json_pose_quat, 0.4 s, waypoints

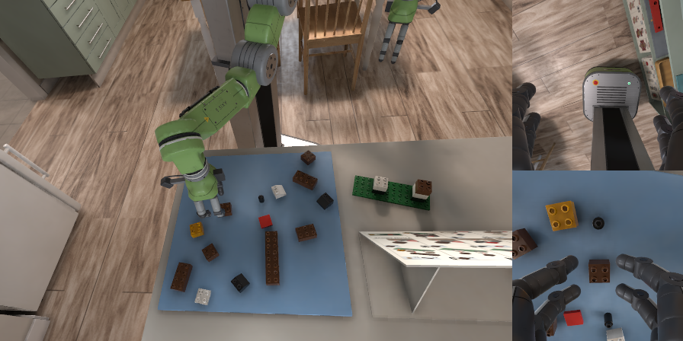R 75 -583 933, 0 -1 -100, -53 85 -1, 39, tips 18 -28 146, 18 28 147, -18 28 146, -18 -28 146. L 370 117 988, 0 0 -100, 0 -100 0, 126, tips 18 74 147, 18 -74 147, -18 -74 147, -18 74 147. Base. Camera 390 -801 1565, -33 45 -83, 90 42 -13
{"right": {"position": [0.075, -0.583, 0.933], "rotation": [0.001, -0.276, 0.961, -0.003], "gripper": 0.039, "thumb": [0.018, -0.028, 0.146], "index": [0.018, 0.028, 0.147], "middle": [-0.018, 0.028, 0.146], "ring": [-0.018, -0.028, 0.146]}, "left": {"position": [0.370, 0.117, 0.988], "rotation": [0.000, -1.000, 0.000, 0.001], "gripper": 0.126, "thumb": [0.018, 0.074, 0.147], "index": [0.018, -0.074, 0.147], "middle": [-0.018, -0.074, 0.147], "ring": [-0.018, 0.074, 0.147]}, "base": [0.000, 0.000, 0.000]}

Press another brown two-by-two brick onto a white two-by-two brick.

{"right": {"position": [0.074, -0.583, 0.930], "rotation": [-0.001, -0.267, 0.964, -0.003], "ring": [-0.018, -0.029, 0.147]}, "left": {"position": [0.370, 0.118, 0.987]}, "base": [0.000, 0.000, 0.001]}
